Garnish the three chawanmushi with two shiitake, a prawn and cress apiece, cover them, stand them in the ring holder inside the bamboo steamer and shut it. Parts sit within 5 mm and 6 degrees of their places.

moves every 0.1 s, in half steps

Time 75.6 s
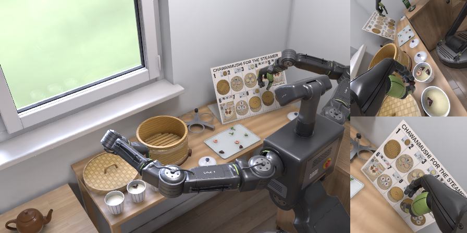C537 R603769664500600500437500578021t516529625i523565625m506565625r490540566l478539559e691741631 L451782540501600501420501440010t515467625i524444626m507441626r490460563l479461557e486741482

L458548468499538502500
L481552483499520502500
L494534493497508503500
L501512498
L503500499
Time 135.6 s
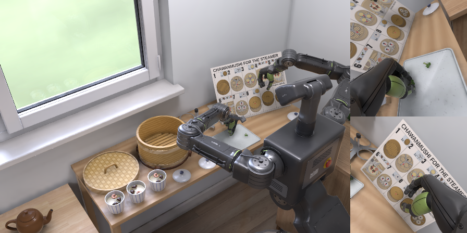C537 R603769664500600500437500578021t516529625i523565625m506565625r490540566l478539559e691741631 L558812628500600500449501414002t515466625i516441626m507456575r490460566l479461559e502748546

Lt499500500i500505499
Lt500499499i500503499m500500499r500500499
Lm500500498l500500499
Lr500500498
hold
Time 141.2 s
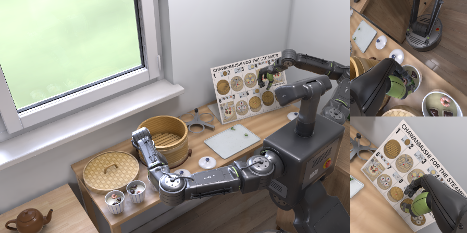C537 R603769664500600500437501578021t516529625i523565625m506565625r490540566l478539559e691741631 L464799542465593489411464474002t515466624i516442626m507456573r490460564l479461558e487748477

L503498499t500499500
Lt500502500i500499500
L502498501t500504500i500497500
hold
hold
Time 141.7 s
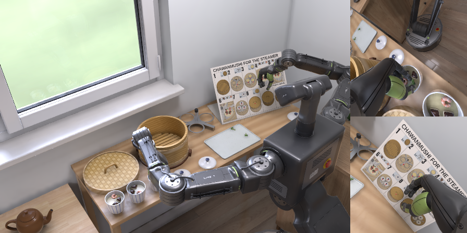C537 R603769664500600500437501578021t516529625i523565625m506565625r490540566l478539559e691741631 L464799542465593489411464474005t515468624i516439626m507456573r490460564l479461558e487748477

L501494498
L501472498
L503452503502500496500
L512452523506500476500t500499500i499499499
L518464543513500456500m500500501r500500501l500500501
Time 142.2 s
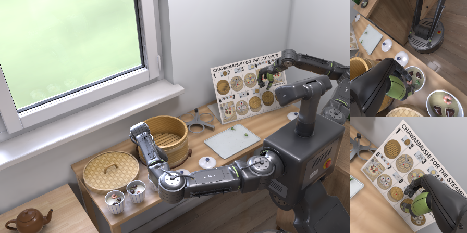C537 R603769664500600500437500578021t516529625i523565625m506565625r490540566l478539559e691741631 L465791544472596492408471473007t515470624i516439626m507456573r490460564l479461558e486746479

L517480545514500454500
L514490537511500461500e497502540
Re501496498 L509494519505500478500r500500501e496500524
hold
hold
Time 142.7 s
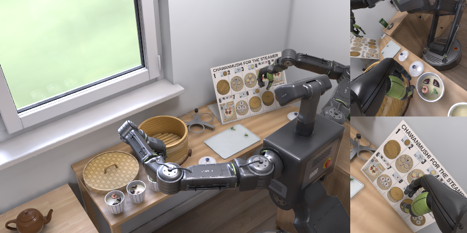C537 R603768664500600500437500578021t516529625i523565625m506565625r490540566l478539559e691740631 L469788553500600500404500472006t515468624i515438625m507456574r490460566l478461559e485747489

L502502496500500500500m500500501
L501496498
L502474501
L511450505
L533434519500504500500
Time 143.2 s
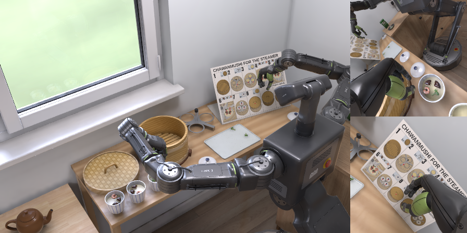C537 R603769664501600500437501578021t516529625i523565625m506565625r490540566l478539559e691741631 L470783553500600500404500472006t515468624i515438625m507456575r490460566l479461559e485745489

L556430536500506500500t500502500i500498500
L579452553500508500500e501480527
L592484563500510500500e501488531
L598500566500512500500e501494542
L598504566500512500500e503496547
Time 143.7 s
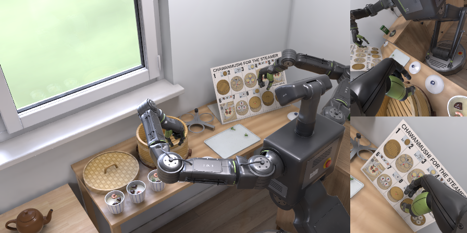C537 R603769664500600500437501578021t516529625i523565625m506565625r490540566l478539559e691741631 L491774568500600500402500480009t515470624i515436625m507456575r490460566l479461559e485741498

L598506566501512498500e505494557
L596506565503512499500
L597506563502510501500
L597506563500510500500
L598506566501512498500e523494581
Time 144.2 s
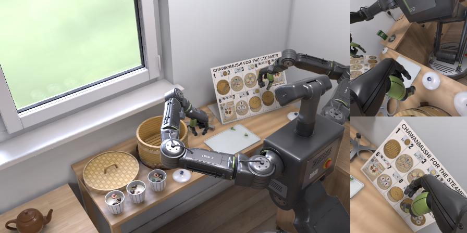C537 R603769664500600500437501578021t516529625i523565625m506565625r490540566l478539559e691741631 L518776587499600499400499491009t515470624i515436625m507456575r490460566l479461559e488740516

L598504566503512499500e529492581
L598504566503512499500e536494582
L596506565501510498500e544498588
L596506565500510500500e553498587
L595506562502512501500e560500586
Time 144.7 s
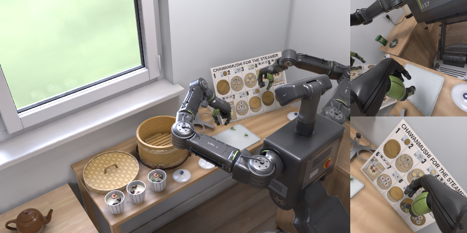C537 R603769664500600500437501578021t516529625i523565625m506565625r490540566l478539559e691741631 L545778606500600499400500502009t515470624i515436625m507456575r490460566l479461559e499739540

L595508562503512499500e566504582
L595514562503510499500e574506579
L587534559502510501500e577518572
L577554552502510501500e575530562
L558580537e556544545
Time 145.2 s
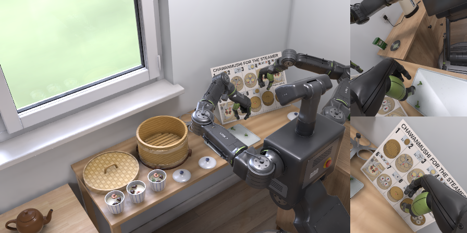C537 R603769664500600500437500578021t516529625i523565625m506565625r490540566l478539559e691741631 L570786623500600500401500513009t515470624i515436625m507456575r490460566l479461559e519742561

L534594522503504499500e537554530
L514582508e519546515
L504560500e509532509
L501530498
L499508497
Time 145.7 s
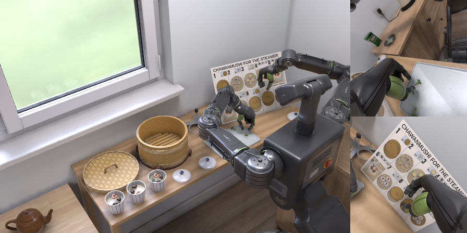C537 R603769664500600500437501578021t516529625i523565625m506565625r490540566l478539559e691741631 L575805627500600500401500514009t515470624i515436625m507456575r490460566l479461559e524753565

L500498496500500500500
hold
L500500496
L499512488500498500500
L498524479500494500500
L497528483
